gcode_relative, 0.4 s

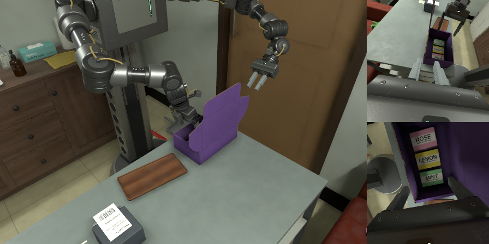R 536 -77 897, 7 26 -96, 100 1 7, 98. L 631 221 1005, 3 -81 -58, -100 -1 -2, 30. Base. Camera 1193 -676 1609, -60 52 -61, 68 73 -5

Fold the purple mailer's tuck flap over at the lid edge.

T1 G91 G1 X6.1 Y17.6 Z40.5 A2.3 B-0.9 C0.5 S58.1
T2 G91 G1 X10.5 Y-13.5 Z-11.4 A-1.7 B2.5 C-0.5 S30.1
